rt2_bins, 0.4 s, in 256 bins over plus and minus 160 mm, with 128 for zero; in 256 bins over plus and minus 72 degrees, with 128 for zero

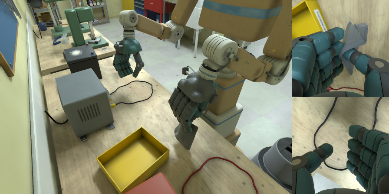R 516 -205 1041, 17 20 -96, 51 -86 -9, 30, tips 0 -29 180, 43 26 183, 14 26 183, -14 26 183, -43 26 183. L 504 228 1049, 33 -6 -94, -93 16 -34, 0, tips 0 19 180, 43 -4 184, 14 -4 184, -14 -4 184, -43 -4 184. Camera 823 552 1514, -36 -69 -63, -87 50 -6

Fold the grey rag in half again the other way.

0 128 128 128 128 128 128 206 128 128 128 128 128 128 128 128 128 128 128 128 128 128 128 128 128 128 128 128 128 255 128 128 128 128 128 128 128 128 128 128 128 128 128 128 128
